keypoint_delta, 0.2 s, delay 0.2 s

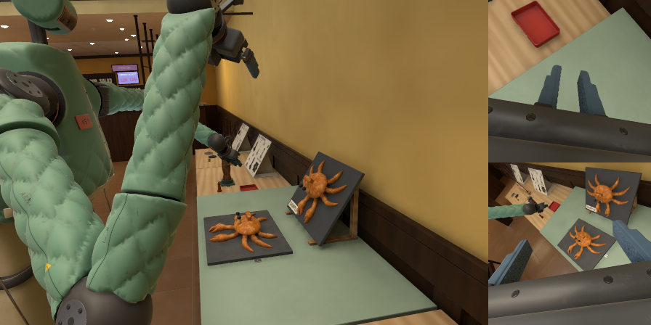R -24 -51 746, 27 45 85, 84 32 -43, 110. L -59 410 1616, 45 71 55, 78 0 -63, 24. Camera 1469, -1 24 97, 100 6 0

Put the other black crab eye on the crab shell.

R500500500 L500499497
